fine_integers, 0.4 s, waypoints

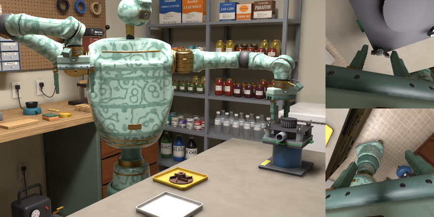R 362 -242 332, 0 0 -100, 0 -100 0, 110. L 345 580 192, -1 -1 -100, 11 -99 1, 52. Base. Camera 1687 -214 493, -96 21 -18, 22 98 0
36209,-24210,33223,-31414,6,12,11000,34512,57990,19197,31271,1706,-167,5192,0,0,0

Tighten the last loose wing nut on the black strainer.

36201,-24186,33229,-31414,5,7,11000,33989,58215,21302,31321,313,-163,5192,-1,-7,-3
